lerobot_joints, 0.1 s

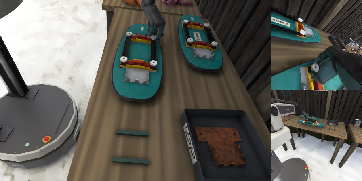R joints -16 84 174 -34 -67 68, 765 118 919, 0 0 -100, 74 -68 0, 24, tips 15 28 122, 23 66 123, 6 67 123, -8 31 78, -18 32 70. Torso joints 692. Base. Camera 705 -640 1338, 1 68 -73, 99 10 10
{"j1.pos": -16.3, "j2.pos": 83.6, "j3.pos": 174.4, "j4.pos": -34.1, "j5.pos": -66.9, "j6.pos": 67.9, "grip.pos": 25, "thumb_x.pos": 15.1, "thumb_y.pos": 27.9, "thumb_z.pos": 121.6, "index_x.pos": 23.4, "index_y.pos": 65.7, "index_z.pos": 123.2, "middle_x.pos": 6.3, "middle_y.pos": 67.4, "middle_z.pos": 122.7, "ring_x.pos": -8.4, "ring_y.pos": 31.1, "ring_z.pos": 78.4, "little_x.pos": -18.3, "little_y.pos": 32.2, "little_z.pos": 70.5, "t1.pos": 692.0, "forward.pos": 0.0, "left.pos": 0.0, "turn_left.pos": 0.0}

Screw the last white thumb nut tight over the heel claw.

{"j1.pos": -16.2, "j2.pos": 83.6, "j3.pos": 174.0, "j4.pos": -34.1, "j5.pos": -66.5, "j6.pos": 67.4, "grip.pos": 19, "thumb_x.pos": 15.1, "thumb_y.pos": 30.1, "thumb_z.pos": 121.6, "index_x.pos": 23.4, "index_y.pos": 62.2, "index_z.pos": 122.6, "middle_x.pos": 6.3, "middle_y.pos": 65.9, "middle_z.pos": 122.7, "ring_x.pos": -8.4, "ring_y.pos": 31.0, "ring_z.pos": 77.4, "little_x.pos": -18.0, "little_y.pos": 32.4, "little_z.pos": 71.0, "t1.pos": 692.0, "forward.pos": 0.1, "left.pos": 0.0, "turn_left.pos": 0.0}
